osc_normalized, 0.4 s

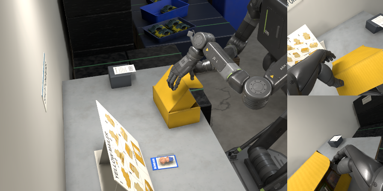R 461 -135 122, 84 40 -38, 43 -90 0, 0, tips 17 38 124, 20 52 123, 4 54 124, -13 51 121, -28 54 109. L 490 49 214, -14 -18 -97, -98 -10 16, 82, tips 14 1 124, 21 -95 126, 3 -95 126, -12 -96 122, -28 -95 107. Base. Camera 842 1338 1085, -11 -81 -58, -98 17 -5

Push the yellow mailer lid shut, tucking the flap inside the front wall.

[0.001, -0.003, -0.001, 0.000, 0.000, 0.000, 1.00, 0.000, 0.000, 0.000, 0.000, 0.000, 0.000, 0.000, 0.000, 0.000, 0.000, 0.000, 0.000, 0.000, 0.000, 0.000, 0.037, -0.417, -0.094, 0.240, 0.102, -0.172, -0.78, 0.000, 0.000, 0.000, 0.000, 0.000, 0.000, 0.000, 0.000, 0.000, 0.000, 0.000, 0.000, 0.000, 0.000, 0.000, 0.000, 0.000, 0.000]
